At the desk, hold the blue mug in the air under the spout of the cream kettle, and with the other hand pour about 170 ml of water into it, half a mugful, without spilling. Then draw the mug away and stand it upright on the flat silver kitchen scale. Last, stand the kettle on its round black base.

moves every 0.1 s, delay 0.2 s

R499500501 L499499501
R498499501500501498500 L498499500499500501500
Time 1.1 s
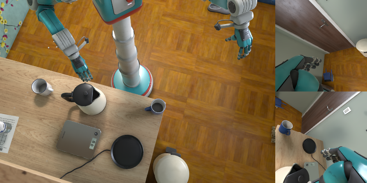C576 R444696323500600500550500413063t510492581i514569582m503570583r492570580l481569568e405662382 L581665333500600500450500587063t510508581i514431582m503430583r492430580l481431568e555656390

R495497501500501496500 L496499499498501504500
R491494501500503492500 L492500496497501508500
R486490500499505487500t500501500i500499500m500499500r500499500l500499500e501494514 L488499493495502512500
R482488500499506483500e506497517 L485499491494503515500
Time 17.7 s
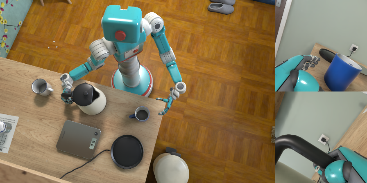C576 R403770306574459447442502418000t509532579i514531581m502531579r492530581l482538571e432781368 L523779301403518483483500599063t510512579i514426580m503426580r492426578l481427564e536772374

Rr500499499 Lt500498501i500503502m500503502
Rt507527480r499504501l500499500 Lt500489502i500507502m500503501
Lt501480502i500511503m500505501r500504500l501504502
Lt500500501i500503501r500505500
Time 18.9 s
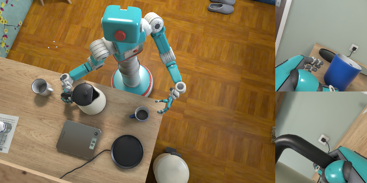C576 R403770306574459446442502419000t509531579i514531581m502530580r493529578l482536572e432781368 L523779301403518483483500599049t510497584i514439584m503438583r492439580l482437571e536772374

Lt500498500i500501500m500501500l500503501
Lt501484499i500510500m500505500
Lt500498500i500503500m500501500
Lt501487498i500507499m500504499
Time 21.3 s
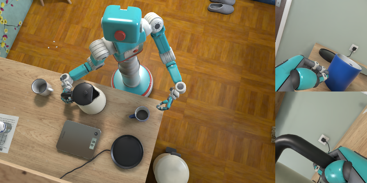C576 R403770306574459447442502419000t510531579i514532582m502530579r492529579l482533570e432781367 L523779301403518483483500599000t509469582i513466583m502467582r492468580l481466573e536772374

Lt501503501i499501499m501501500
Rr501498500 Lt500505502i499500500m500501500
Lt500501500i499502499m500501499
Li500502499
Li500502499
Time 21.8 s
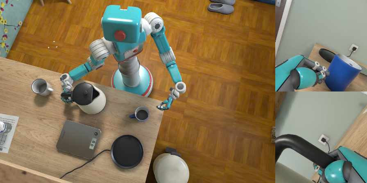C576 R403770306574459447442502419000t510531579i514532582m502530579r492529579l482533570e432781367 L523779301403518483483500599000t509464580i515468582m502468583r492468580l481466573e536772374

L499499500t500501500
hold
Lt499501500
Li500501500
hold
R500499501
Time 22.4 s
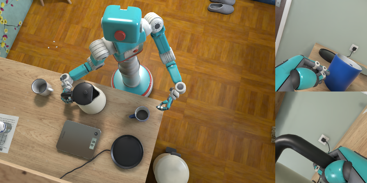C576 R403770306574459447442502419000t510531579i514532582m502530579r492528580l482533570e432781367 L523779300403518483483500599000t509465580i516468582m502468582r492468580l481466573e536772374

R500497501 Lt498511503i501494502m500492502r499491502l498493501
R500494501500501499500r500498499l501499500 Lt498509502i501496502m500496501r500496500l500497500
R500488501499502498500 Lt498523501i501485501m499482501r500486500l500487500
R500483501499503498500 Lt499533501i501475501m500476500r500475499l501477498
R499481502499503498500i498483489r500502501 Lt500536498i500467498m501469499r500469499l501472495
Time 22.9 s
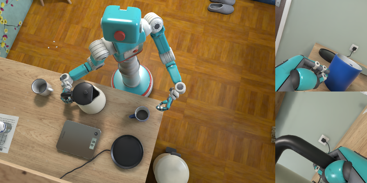C576 R402769306573458446441502419000t509531579i514531581m502530579r492527580l481533571e432781368 L522779300403518483483500599000t508471581i517464584m502463583r492462581l481462573e536772374

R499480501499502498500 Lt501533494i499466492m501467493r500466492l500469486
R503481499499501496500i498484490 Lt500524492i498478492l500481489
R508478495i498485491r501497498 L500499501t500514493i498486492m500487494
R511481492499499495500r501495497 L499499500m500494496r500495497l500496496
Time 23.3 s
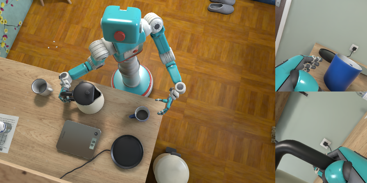C576 R402762306571457445439500421000t509530579i514530581m502529579r492529580l481533571e433781369 L522779300403518483483500599063t508512579i517427580m503426580r492426578l481428565e536772374

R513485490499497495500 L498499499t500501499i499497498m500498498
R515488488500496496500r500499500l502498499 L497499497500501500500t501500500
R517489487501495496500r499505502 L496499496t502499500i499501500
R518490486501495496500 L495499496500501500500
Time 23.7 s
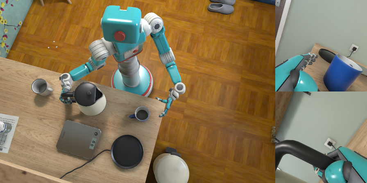C576 R406757303572455447440500420000t509529580i514531581m502529579r492526578l481533571e434781368 L522779300403518483483500599063t508521574i515418575m503418575r491418573l481422560e536772374

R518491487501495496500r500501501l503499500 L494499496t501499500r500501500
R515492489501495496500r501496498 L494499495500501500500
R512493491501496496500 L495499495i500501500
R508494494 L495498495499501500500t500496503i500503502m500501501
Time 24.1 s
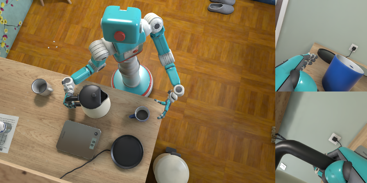C576 R414753296576456452447500415000t509530580i514531581m502529579r492530580l481533571e434781366 L520779297403518485484500599063t510520574i514419575m503418575r491418573l481421560e535771371

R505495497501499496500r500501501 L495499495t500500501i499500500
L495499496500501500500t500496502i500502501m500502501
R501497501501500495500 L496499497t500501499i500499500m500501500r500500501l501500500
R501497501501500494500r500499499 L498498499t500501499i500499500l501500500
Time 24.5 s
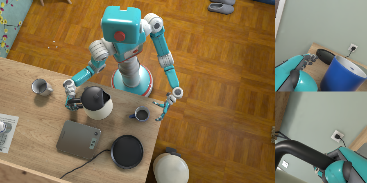C576 R417752294577455455449500414000t509529580i514531581m502529579r492527579l482533571e434781364 L518779294403518486486500599063t510518576i514420576m503419576r491419573l481421560e534769368

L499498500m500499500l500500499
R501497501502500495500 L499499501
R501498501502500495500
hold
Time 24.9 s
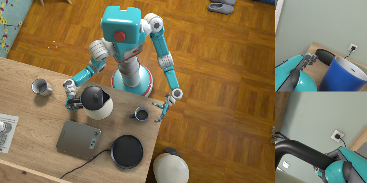C576 R417752294576454455449501414000t509530580i514531581m502529579r492528579l482533571e434782364 L517778292403518486486500599063t510518575i514419576m503419576r492418574l481422560e533768366

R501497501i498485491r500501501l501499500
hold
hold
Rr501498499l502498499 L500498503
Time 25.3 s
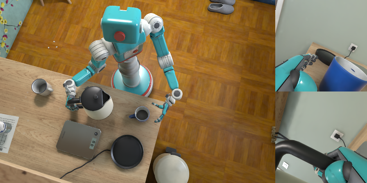C576 R417752294576454454449502414000t509529580i514531581m502529579r492528579l481533571e434782364 L517779292403518486486500599063t510519575i514419576m503418576r492418574l481423561e533768366

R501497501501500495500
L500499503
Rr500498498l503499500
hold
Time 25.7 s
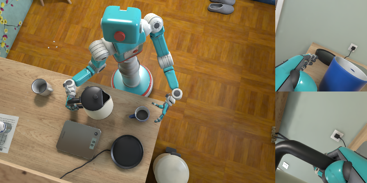C576 R417752294576454454449502414000t509529580i514531581m502529579r493527579l481532571e434782364 L517778292403518486486500599063t510519575i514419576m503418576r492418574l481423561e533768366

Rt510528481r500500499
Rr499504503 L499498502
L496498502
Rr500500501 L492498501
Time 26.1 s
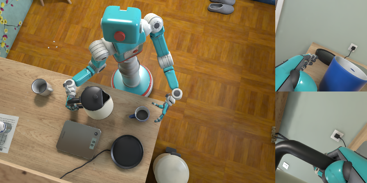C576 R417752294576453454449502414000t509529580i514531581m502529579r492526578l481533571e434782364 L517778293403518486486500599063t510519575i514419576m503418576r492418574l481423561e533768366

Rr501497498 L487499501
L483499500
L482498500
L481498500e495500497
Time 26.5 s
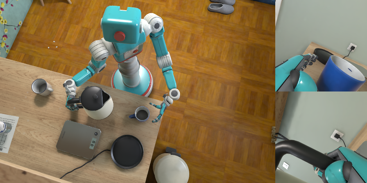C576 R417752294576453454449502414000t509529580i514531581m502529579r492528579l481533571e434782364 L512778292403518486486500599063t510519575i514419576m503418576r492418574l481423561e531769366

L481498500500501501500e496499497
L484499500t500499501i500501501m500502501r500502501l500499499e496499497
L487499500e496499497
Rr500501500 L491498501e498498497
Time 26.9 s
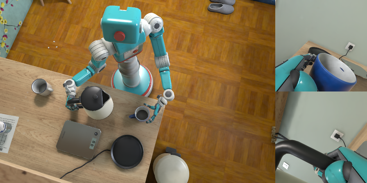C576 R417752294576453454449502414000t509529580i514531581m502529579r492527578l481533571e434782364 L504778291402517487487500599063t510519575i514419576m503419576r492419574l481423561e529770366

Li500501500l500500499
hold
hold
L500499502t500497502i500502501r500505503l500504503
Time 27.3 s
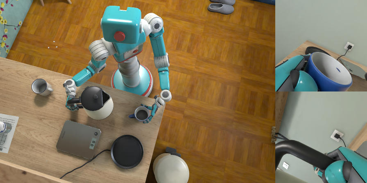C576 R417752294576453454449502414000t509529580i514531581m502529579r492528578l481533571e434782364 L501778291402517487487500599063t510518576i514420576m503420577r492420575l481423561e528770366

Lt500492504i500506503m500503501r500506504l500504503
L500499502
Lt500494502l499501501
Lm500502501r500502501
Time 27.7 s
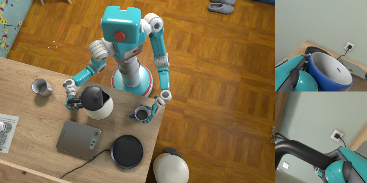C576 R417752294576453454449502414000t509529580i514531581m502529579r492528579l481533571e434782364 L501778290402517487487500599063t510515578i513422577m503421577r492424577l482428565e528770366

Lt500495501i500503501r500503501l499501501
Li500504502m500502501r500503501
Lt501494502i500505502m500502501r500503501l500502501
Ri498486492 Lt501493502i500505502m500502501l500502501
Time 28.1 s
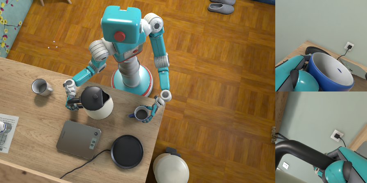C576 R417752294576453454449502414000t509529580i514531581m502529579r492528579l481533571e434782364 L501778291402517487487500599063t509511579i514425578m503424579r492427579l481429566e528770366

Lt501491502i500506502m500503501r500503501
Lt500489503i499507503m500503501l500499499
Lt499488503i499508503m500503501r500504501
Lt499487503i499509503m500503501
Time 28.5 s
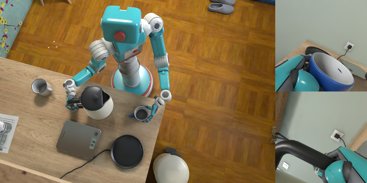C576 R417752294576453454449502414000t509529580i514531582m502529579r492528579l481533571e434782364 L501778291402517487487500599063t511510579i514426579m503426579r492427579l481431567e528770366

Lt500484503i500509503m500503501
Lt500483503i500509503
Lt500481503i500510503m500504501r500504501
hold
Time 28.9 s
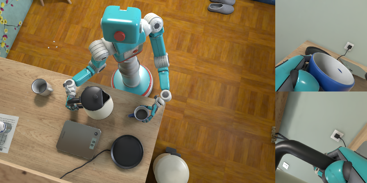C576 R417752294576453454449502414000t509529580i514531582m502529579r492528579l481533571e434782364 L501778291402517487487500599063t511510580i514426579m503427580r492428579l481430566e528770366

Lt499479502i500512503m500506501r500505501
Lt499478502
Lt499477502i500513504m500507501r500506502
Lt498476502i500514504
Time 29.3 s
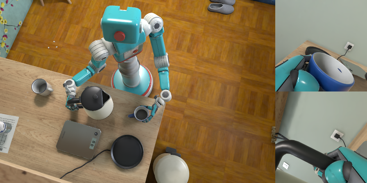C576 R417752294576453454449502414000t509529580i514531582m502529579r492528579l481533571e434782364 L501778291402517487487500599063t511509580i514426579m503427580r492427579l481430566e528770366

Lt498475501i499516504m500508501r501507502
Lt498473501m501509502r501508502
Ri498485491r500501501l504498499 L500498502t499472501i500517504r501509502
L500496502500499500500t499470500m501510501
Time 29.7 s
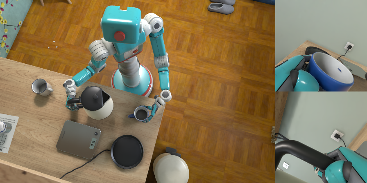C576 R417752294576453454449502414000t509529580i514531582m502529579r492528579l481533571e434782364 L501778291402517487487500599063t511509581i513426579m503426580r492427579l481430566e528770366

R503497498501499496500 L501492503500498500500t499469500i500518504m500511501
R506496495501497496500r500498499l502499499 L503488505500496500500t500467499i500519504
R510496491501496496500 L504486508500493500500e509504510
R514495487501494497500i498486492l501500499 L505486509499490500500t501465499i500521504m501512502r501511503e512505514
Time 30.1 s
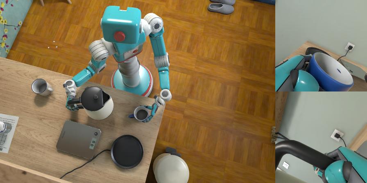C576 R418752293576453455450502413000t509529580i514531581m502529579r492529579l483533571e434782364 L501776291403517485485500599063t509508581i514426579m503426580r492427579l481430566e528770367

R517494483501493497500t510528480r500500501 L506488511500488500500e514505516
R519494480501492497500 L507490512500485500500e512506519
R520494479501492496500 L506492514500483500500e505508520
R520494478501492496500l501500500 L506492515499483501500t502465498i499521504m501513501r500512503
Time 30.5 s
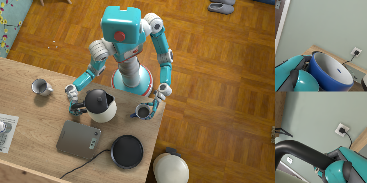C576 R424751287580454463458501409000t509529580i514531581m502529579r492528580l482533570e433781359 L504772294406518470470500595063t509508581i514426579m503426580r492427579l481430566e533773373

R520494478501492497500 L506491515499482501500
R521494478502491497500 L507492514500481500500
R521494479502491497500 L507493514500481500500e473512515
R521493479501492498500 L507493514500482500500e476508513
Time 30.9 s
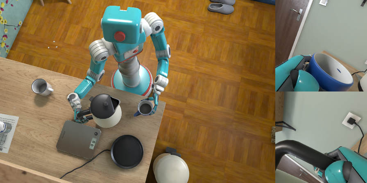C576 R432750277585454473470500405000t509529580i514531581m502529579r492529580l481533570e433780351 L507769299417517447446500584063t510508581i513426579m502426580r491427579l481430566e531778383

R522493481500492499500 L507494512500484500500e479505510
R523492483500492500500 L506495510500486500500e482503507
R525491485499492502500 L504496508499490500500t500466499m501514502r501513503e488502504
R526490487498493503500i498486492r500498499l501500500 L502497506499494500500e494501502
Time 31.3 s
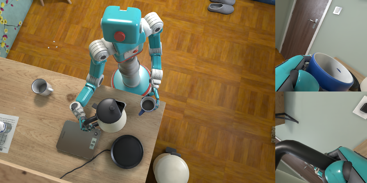C576 R440748269588455484481499402000t509529580i514531581m502529579r492529580l481533570e433777341 L509767302431518430429500570063t510508581i513426579m502426580r491427579l481430566e520782390

R527490489497493505500 L502497504500497500500e498500499
R527489490496493506500 L501498503t499466499i501520504e499500498
R527488491496493506500t510528481r500503501 Le500500497
R526488492496494506500
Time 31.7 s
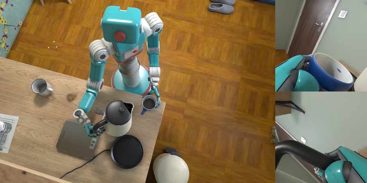C576 R451746263593463496493491401000t509529580i514531581m502529579r492528580l481534570e435773333 L511766304439517423421500562063t510508581i512426579m502426580r491427579l481430566e517783392

R523487495496495506500r500501500l502499500
R520486498495496507500r502495497 Lt498466499
R517485502495497507500
R514484505495499507500
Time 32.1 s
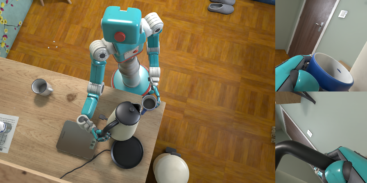C576 R463742260597477509505480402000t509529580i514531581m502529579r492530580l481534570e437769326 L511766304439518423421500562063t510508581i513426579m502426580r491427579l481430566e516783392

R511483508494500507500 Lt499467499r502514503
R510483510494500508500r500499499l503499499
R509483510494500508500
R509483510494500507500
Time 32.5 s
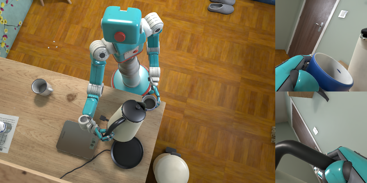C576 R469737261599492513510469405000t509529580i514531581m502529579r493525578l481533570e437766324 L511766304439518423421500562063t509508581i513426579m502426580r491427579l481430566e516783392

R508484509495500507500t510528480r499501500l502500500
R506486508496500506500
R504489506497500504500r499503501 Lt501467499m501515502r500515503
R503492505499500502500r499503502l501500500
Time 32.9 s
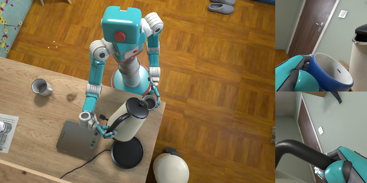C576 R472732264599505513514462409000t509529580i514531581m502529579r493525577l482533570e436765323 L511766304439518423421500562063t509508581i513426579m502426580r492427579l481430566e516783392

R502494504500500501500
hold
R500497502502500500500r500499500l501500500
hold
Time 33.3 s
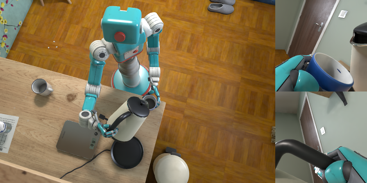C576 R474730266599511513516458411000t509529579i514531581m502529579r492529579l482534570e435764322 L511766304439518423421500562063t509508581i513426579m502426581r491427579l481430566e516783392

R500497502502500500500
hold
hold
R501496502501500500500
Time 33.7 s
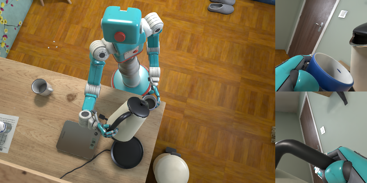C576 R473730266598512513517459411000t509529579i514531581m502529579r492528579l482534570e434763322 L511766304439518423421500562063t509508581i513426579m502426581r491427579l481430566e516783392

R502495503500500502500
R502493504498500504500
R502490506497500505500
R503489506496500506500 Li500519504r501516503
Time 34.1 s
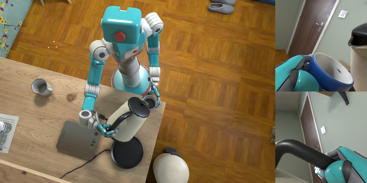C576 R474730266598514513518458411000t509529579i514531581m502529579r492528579l482534570e434763322 L511766304439518423421500562063t509508581i513426579m502426581r491427579l481430566e516783392

R504489506496500507500
R504489506496501507500
R504489506496501506500
R504489506497500505500r501499500l500499500
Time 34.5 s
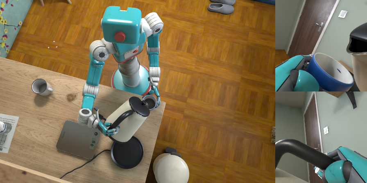C576 R475727267596526511522453415000t509530579i514531581m502529579r492528579l482534570e433761320 L511766304439518423421500562063t510508581i513426579m502426581r491427580l481430566e516783392

R504490507497500505500
R504490507497500505500r501498499
R504491506497500504500
R503492505498500503500
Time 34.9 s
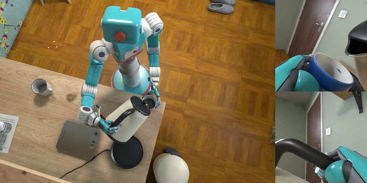C576 R477724269593535508526449418000t509530579i514531582m502529579r492528579l481533570e431758319 L511766304439518423421500562063t510508581i513426579m502426581r491427580l481430566e516783392

R502493505499500503500
R502493504499500502500
Rt510528481l502498500
R500496503500500501500
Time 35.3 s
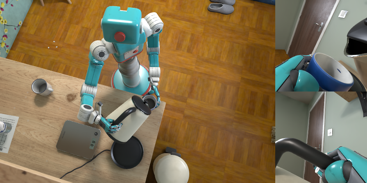C576 R478722270592539507528448420000t509530579i514531582m502529579r493527578l481533570e431757318 L511766304439518423421500562063t510508581i513426579m502426581r491427580l481430566e516783392

hold
hold
hold
hold
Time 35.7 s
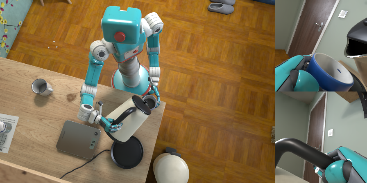C576 R479722271591541506529447420000t509530580i514531582m502529579r493527578l482532571e431756318 L511766304439518423421500562063t510508581i513426579m502426581r491427580l481430566e516783392

hold
hold
hold
hold
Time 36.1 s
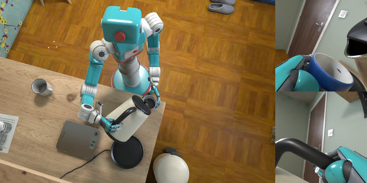C576 R479722271591541506529447420000t509530580i514531582m502529579r493527578l482532571e431756318 L511766304439518423421500562063t510508581i513426579m502426581r491427580l481430566e516783392

hold
hold
hold
hold
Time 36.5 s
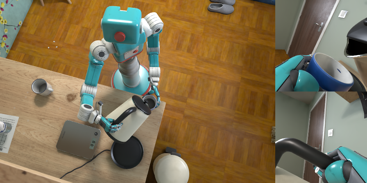C576 R479722271591541506529447420000t509530580i514531582m502529579r493527578l482532571e431756318 L511766304439518423421500562063t510508581i513426579m502426581r491427580l481430566e516783392

hold
hold
hold
hold
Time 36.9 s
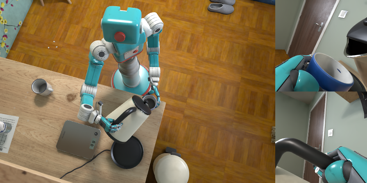C576 R479722271591541506529447420000t509530580i514531582m502529579r493527578l482532571e431756318 L511766304439518423421500562063t510508581i513426579m502426581r491427580l481430566e516783392

hold
Ri498485491r500501500l502498499
hold
Lt499466499m501516502r502516503
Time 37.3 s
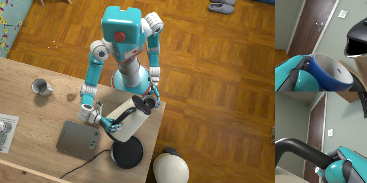C576 R479722271591541506529447420000t509530580i514531582m502529579r493527578l482532571e431756318 L511766304439518423421500562063t510508581i513426579m502426581r491427580l481430566e516783392

hold
hold
hold
R500496503500500501500
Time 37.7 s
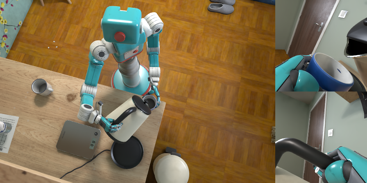C576 R479722271591541506529447420000t509530580i514531581m502529579r493528578l482531570e431756318 L511766304439518423421500562063t510508581i513426579m502427581r491427580l481430566e516783392

R501496503499500502500
R501495504498499502500
R501495504498499502500
R502495504498500503500
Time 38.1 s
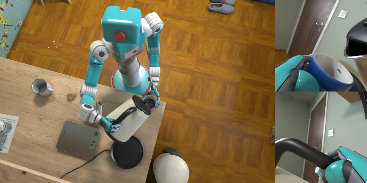C576 R479722271591542506530446421000t509530580i514531581m502529579r493528578l482531570e431756318 L511766304439518423421500562063t510508581i513426579m502427581r492427580l481430566e516783392

R502494505498500503500
R501494505498500503500
R501494504498500502500
R502494504498500502500
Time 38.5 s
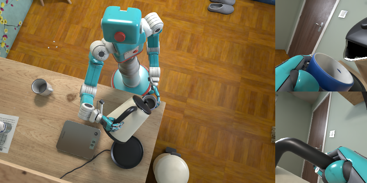C576 R480721272589545505532444424000t509530580i514531581m502529579r493528578l482531570e431755317 L511766304439518423421500562063t510508581i513426579m502427581r492427580l481430566e516783392

R502494504499500502500
R501494504499500502500
R501494504499500502500t510528480l501500500 Li501518504r500516503
R501494505499500502500
